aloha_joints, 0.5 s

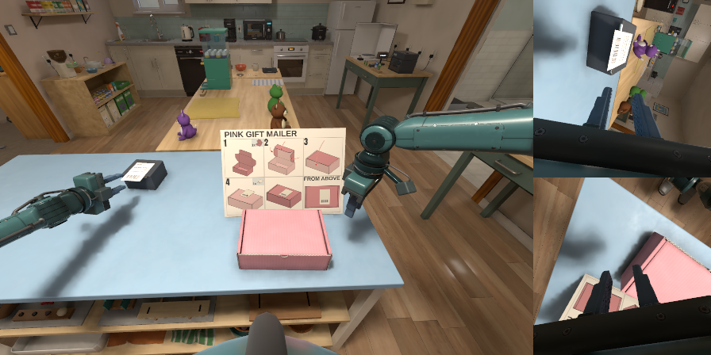R joints 109 41 -123 95 103 -69 3, 490 -224 180, 0 0 -100, -71 71 0, 30. L joints 50 64 -71 67 13 5 -22, 644 479 138, 93 -13 -34, 34 -1 94, 30. Torso joints 444. Base. Head 0 39. Camera 114 0 584, 78 0 -63, 0 -100 0
[0.876, 1.109, -1.236, 1.171, 0.224, 0.096, -0.386, 0.27, 1.905, 0.712, -2.146, 1.661, 1.804, -1.209, 0.046, 0.28, 0.444, 0.000, 0.000, 0.000, -0.001, 0.679]

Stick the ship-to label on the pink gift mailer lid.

[0.873, 1.113, -1.231, 1.180, 0.225, 0.091, -0.388, 0.27, 1.907, 0.716, -2.147, 1.665, 1.802, -1.208, 0.046, 0.28, 0.444, 0.034, 0.057, -0.022, 0.000, 0.679]
